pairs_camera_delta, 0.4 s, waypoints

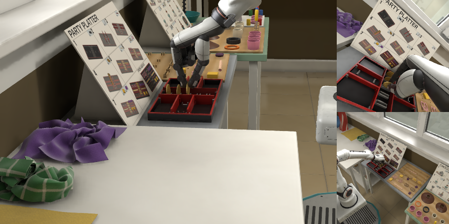R 56 -88 1560, -4 93 38, -96 -13 23, 0, tips 22 56 176, 24 75 178, 9 64 89, -15 61 79, -31 59 72. Base. Camera 1266, -4 -93 -35

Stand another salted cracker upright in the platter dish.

position x=+0 y=+6 z=+2 thumb thumb_x=+2 thumb_y=+11 thumb_z=-3 index index_x=+2 index_y=-11 index_z=-4 middle middle_x=+0 middle_y=+0 middle_z=+1 ring ring_x=+0 ring_y=+1 ring_z=+0 little little_x=+1 little_y=+0 little_z=+0 | base forward=+0 left=+0 turn_left=+0.0
